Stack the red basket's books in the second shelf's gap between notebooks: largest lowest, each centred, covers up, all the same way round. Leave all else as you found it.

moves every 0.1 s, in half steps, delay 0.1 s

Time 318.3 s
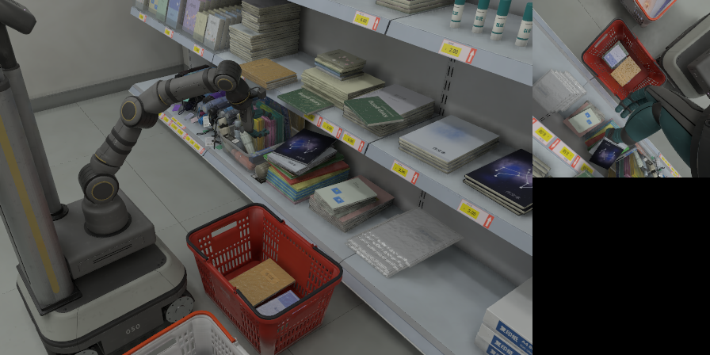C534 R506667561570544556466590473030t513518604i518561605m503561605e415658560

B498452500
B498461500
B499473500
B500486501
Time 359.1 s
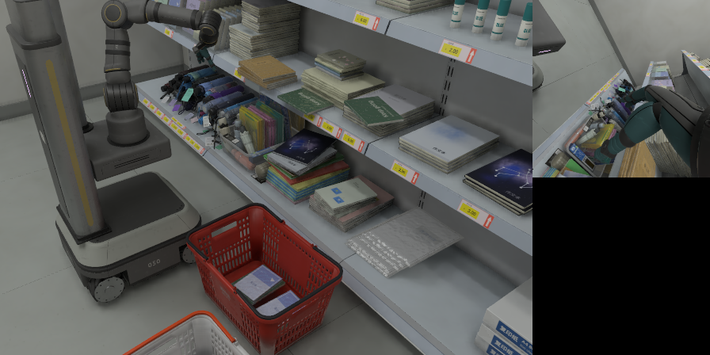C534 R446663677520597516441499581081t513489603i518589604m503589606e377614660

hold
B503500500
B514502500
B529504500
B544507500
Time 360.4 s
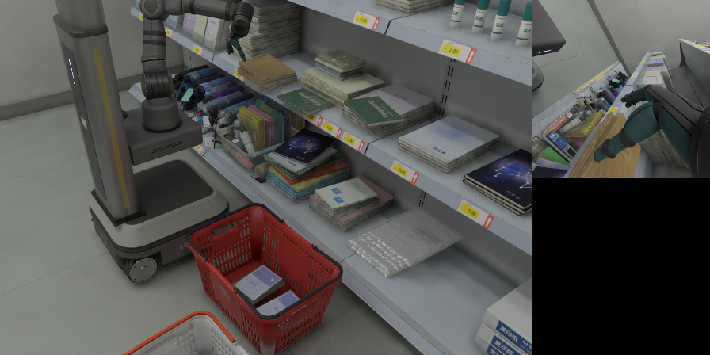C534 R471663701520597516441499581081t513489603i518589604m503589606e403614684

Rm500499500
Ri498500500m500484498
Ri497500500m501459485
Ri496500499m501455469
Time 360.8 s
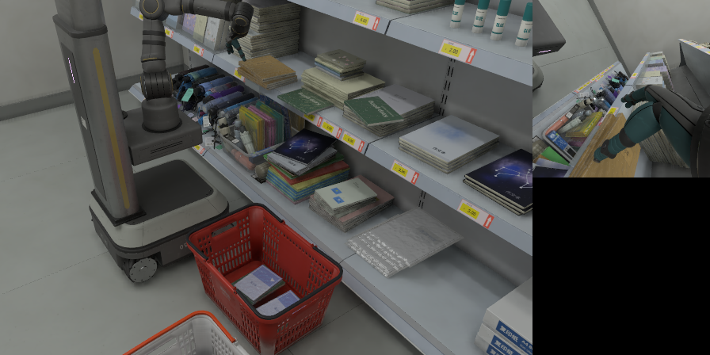C534 R471663701520597516441499581077t513489603i516589604m504569602e403614684

Rm501467464
Rm501487475
hold
Ri499503499m501498494
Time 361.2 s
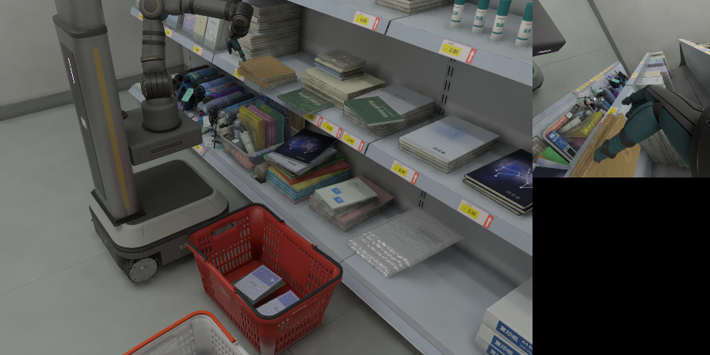C534 R471663701520597516441499581060t513489603i514586605m505537568e403614684

Rm500500496
Rm500500497
hold
R505500503
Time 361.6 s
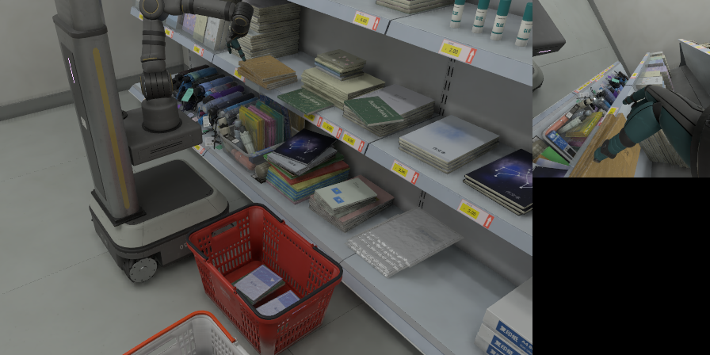C534 R471663701520597516441499581061t513489603i513589604m505537563e403614684

R522504518
R545510538
R570516559
R590520576
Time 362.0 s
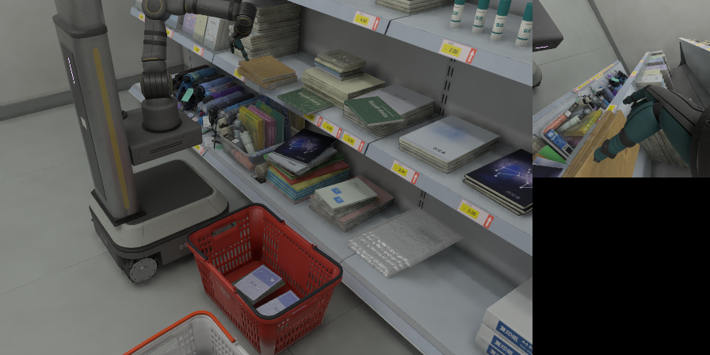C534 R478665707520597516441499580061t513489603i513589604m505537563e408614684

R602522587e598548550
R610526593e606566560
R613528596
R616530596
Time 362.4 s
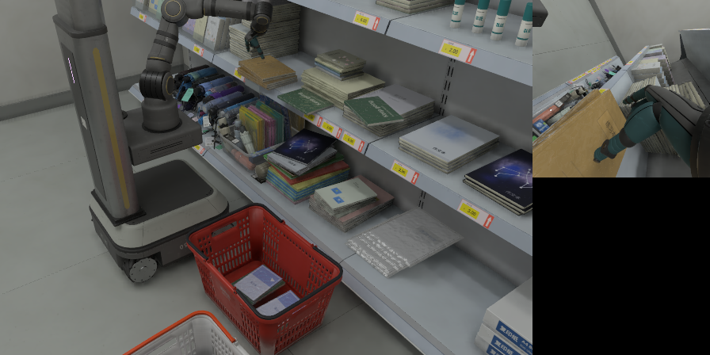C534 R493668720520597515441500580061t513489603i513589604m505537563e424623692

R612530594
R603532588
R585538573
R563546555
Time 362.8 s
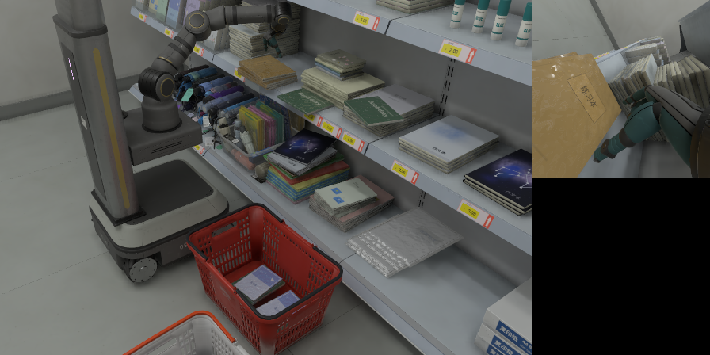C534 R511673735520597515441500580061t513489603i513589604m505537563e442637694

R537552531
R517554515
R500542500
R488526493
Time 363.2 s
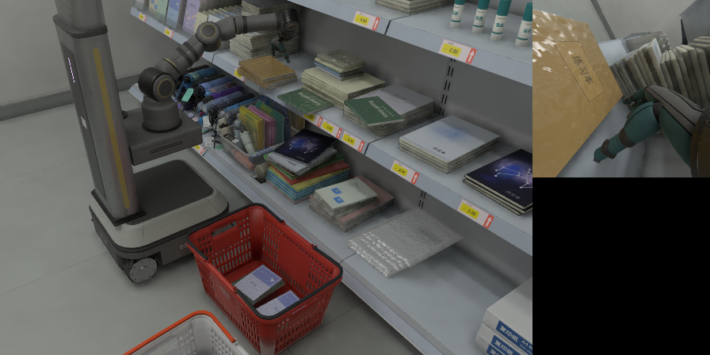C534 R514680738520597516441499581061t513489603i513589604m505537563e447643694

R484510488
R485502486
R486500485
R488500486i501500500
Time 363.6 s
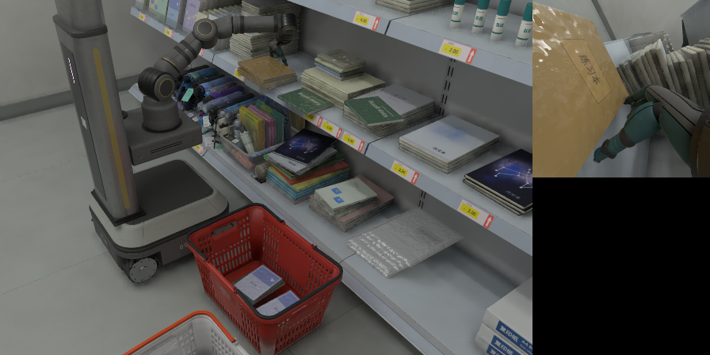C534 R511682736520597516441499581061t513489603i512589604m505537563e443640695

R489500484
R488500486i502500500
hold
R497496494
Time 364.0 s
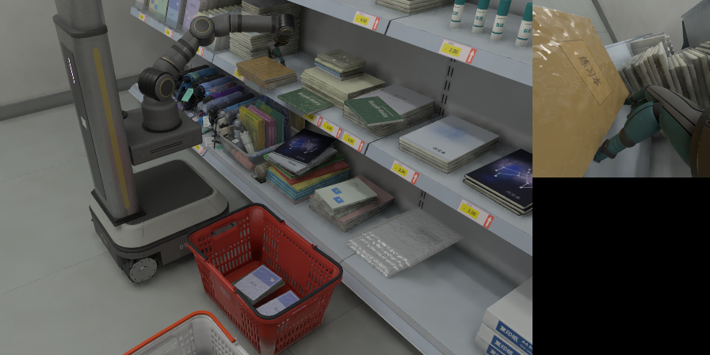C534 R510682734520597516441499581060t513489603i513587604m505537563e441638696

R508486502
R517472503i501504499
R512456491
R498448468i500503499
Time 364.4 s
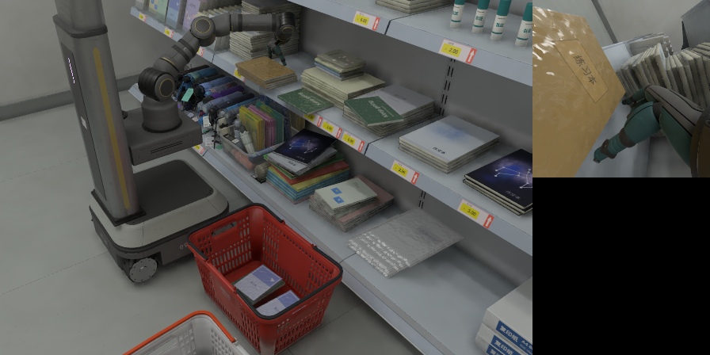C534 R511677734520597516441499581061t513489603i514589604m505537563e443639694

R472456437i499500500
R447472413
R431486397e423434497
R420494391
